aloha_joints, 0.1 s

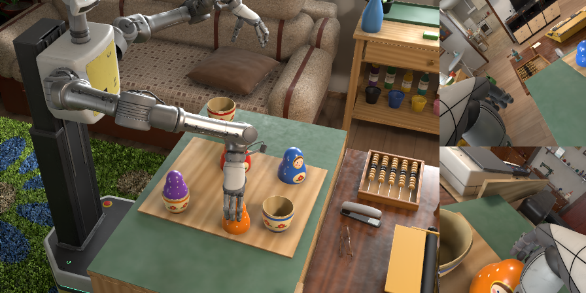R joints 98 49 -112 66 -96 83 -64, 726 -332 89, 0 0 -100, 17 -99 0, 77, tips 11 4 134, 25 98 136, 6 97 135, -11 98 131. L joints 53 72 -16 126 73 -101 54, 582 342 315, 0 0 -100, -100 0 0, 104, tips 9 10 133, 25 -112 135, 6 -113 135, -11 -113 131. Torso joints 691. Base. Camera 1040 -1551 1297, -23 76 -61, 96 29 -1
[0.920, 1.258, -0.275, 2.202, 1.271, -1.766, 0.942, 1.00, 0.009, 0.010, 0.133, 0.025, -0.112, 0.135, 0.006, -0.113, 0.135, -0.011, -0.113, 0.131, 1.714, 0.849, -1.946, 1.152, -1.679, 1.449, -1.111, 0.74, 0.011, 0.004, 0.134, 0.025, 0.098, 0.136, 0.006, 0.097, 0.135, -0.011, 0.098, 0.131, 0.691, 0.000, 0.000, 0.000]

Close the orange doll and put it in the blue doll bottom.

[0.920, 1.259, -0.275, 2.202, 1.271, -1.766, 0.943, 1.00, 0.009, 0.010, 0.133, 0.025, -0.112, 0.135, 0.006, -0.113, 0.135, -0.011, -0.113, 0.131, 1.700, 0.842, -1.947, 1.151, -1.686, 1.437, -1.099, 0.67, 0.012, 0.007, 0.134, 0.025, 0.093, 0.136, 0.006, 0.093, 0.135, -0.011, 0.093, 0.131, 0.691, 0.000, 0.000, 0.000]
